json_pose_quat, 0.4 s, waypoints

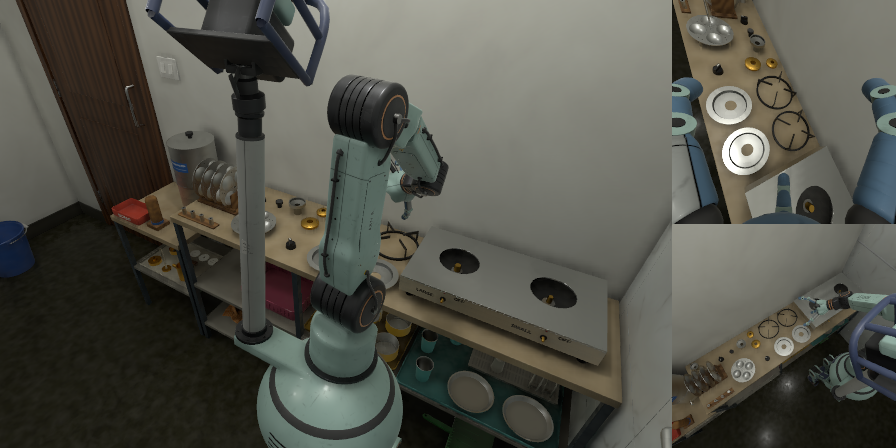R 406 107 326, 51 61 -60, 73 -68 -7, 142, tips 0 -95 137, 81 46 139, -81 46 139. Base. Camera -537 -257 917, 71 40 -58, 50 -87 1
{"arm": {"position": [0.406, 0.107, 0.326], "rotation": [0.206, -0.826, -0.346, -0.394], "gripper": 0.142, "thumb": [0.000, -0.095, 0.137], "index": [0.081, 0.046, 0.139], "middle": [-0.081, 0.046, 0.139]}, "base": [0.000, 0.000, 0.000]}

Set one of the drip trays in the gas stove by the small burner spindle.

{"arm": {"position": [0.400, 0.162, 0.261], "rotation": [0.202, -0.807, -0.500, -0.239], "thumb": [0.000, -0.081, 0.144], "index": [0.062, 0.036, 0.148], "middle": [-0.062, 0.036, 0.148]}}
